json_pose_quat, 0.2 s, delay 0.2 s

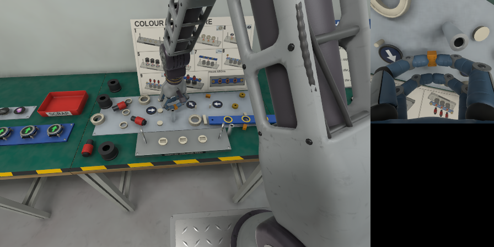R 821 202 36, 15 7 -99, -39 92 0, 9, tips 18 -12 130, 18 13 130, -18 6 130, -18 -6 130. Base. Head -4 51. Camera 298 185 546, 63 -4 -78, -7 -100 0
{"arm": {"position": [0.821, 0.202, 0.036], "rotation": [0.081, -0.200, 0.976, 0.017], "gripper": 0.009, "thumb": [0.018, -0.012, 0.130], "index": [0.018, 0.013, 0.130], "middle": [-0.018, 0.006, 0.130], "ring": [-0.018, -0.006, 0.130]}, "base": [0.000, 0.000, 0.000], "head": [-0.066, 0.887]}

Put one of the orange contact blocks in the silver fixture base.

{"arm": {"position": [0.785, 0.175, 0.092], "rotation": [0.080, 0.004, 0.997, 0.002], "gripper": 0.000, "thumb": [0.018, -0.005, 0.126], "index": [0.018, 0.001, 0.124], "middle": [-0.018, -0.007, 0.123], "ring": [-0.018, 0.007, 0.123]}}
